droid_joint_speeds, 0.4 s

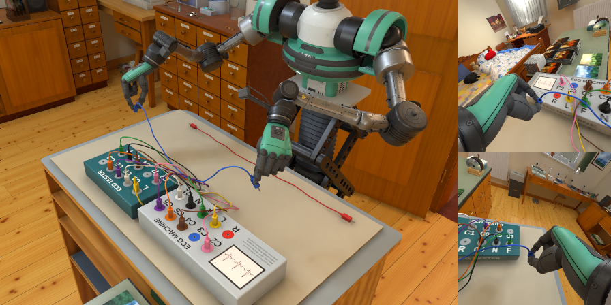R joints 39 41 -17 102 29 -82 52, 598 -304 1008, 20 20 -96, 88 -46 8, 1, tips 14 35 124, 17 56 125, 7 45 63, -10 43 56, -22 42 51. L joints 59 42 -51 103 17 -90 89, 614 228 1013, 34 -7 -94, -70 -69 -21, 0, tips 14 -36 124, 16 -58 125, 7 -45 63, -10 -42 56, -22 -42 51. Torso joints 285. Camera 1235 738 1613, -60 -58 -55, -70 71 2

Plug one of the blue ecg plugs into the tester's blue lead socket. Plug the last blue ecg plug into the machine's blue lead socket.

[0.47, -0.57, 0.06, -1.10, 0.02, 0.69, 0.15, 1.00, 0.003, 0.000, 0.000, 0.000, 0.000, 0.000, 0.000, 0.000, 0.000, 0.000, 0.000, 0.000, 0.000, 0.000, 0.000, 0.16, -0.66, 0.15, -1.04, -0.32, 0.56, 0.70, 1.00, 0.000, 0.000, 0.000, 0.000, 0.000, 0.000, 0.000, 0.000, 0.000, 0.000, 0.000, 0.000, 0.000, 0.000, 0.000, 0.002]
